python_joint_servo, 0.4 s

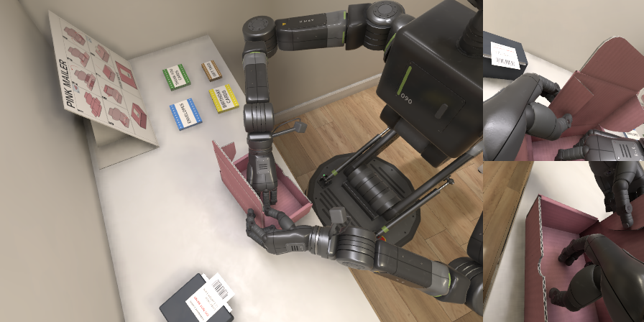R joints 87 41 -81 101 83 -55 -4, 519 -72 17, 1 0 -100, 46 89 1, 47, tips 16 17 124, 24 79 125, 6 81 125, -10 41 63, -22 40 57. L joints 56 30 -43 100 58 -39 74, 595 -3 119, 4 -94 -34, -100 -4 0, 6, tips 16 -40 122, 23 -61 124, 6 -61 124, -10 -43 57, -22 -41 52. Torso joints 182. Base. Camera 731 203 781, -23 -45 -86, -85 52 -5
right.servo_j([1.519, 0.714, -1.413, 1.771, 1.447, -0.964, -0.068])
right.gripper.move(0.047)
right.move_thumb(0.016, 0.017, 0.124)
right.move_index(0.024, 0.079, 0.125)
right.move_middle(0.006, 0.081, 0.125)
right.move_ring(-0.010, 0.041, 0.063)
right.move_little(-0.022, 0.040, 0.057)
left.servo_j([0.972, 0.525, -0.749, 1.746, 1.013, -0.678, 1.289])
left.gripper.move(0.006)
left.move_thumb(0.016, -0.040, 0.122)
left.move_index(0.023, -0.061, 0.124)
left.move_middle(0.006, -0.061, 0.124)
left.move_ring(-0.010, -0.043, 0.057)
left.move_little(-0.022, -0.041, 0.052)
torso.move(0.182)
base.move(0.000, 0.000, 0.000)

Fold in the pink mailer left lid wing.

right.servo_j([1.506, 0.717, -1.423, 1.770, 1.436, -0.956, -0.069])
right.gripper.move(0.056)
right.move_thumb(0.015, 0.012, 0.125)
right.move_index(0.024, 0.082, 0.126)
right.move_middle(0.006, 0.082, 0.125)
right.move_ring(-0.010, 0.041, 0.064)
right.move_little(-0.021, 0.040, 0.058)
left.servo_j([0.951, 0.565, -0.734, 1.786, 1.031, -0.678, 1.289])
left.gripper.move(0.007)
left.move_thumb(0.016, -0.039, 0.122)
left.move_index(0.023, -0.062, 0.124)
left.move_middle(0.006, -0.061, 0.123)
left.move_ring(-0.010, -0.042, 0.058)
left.move_little(-0.021, -0.041, 0.052)
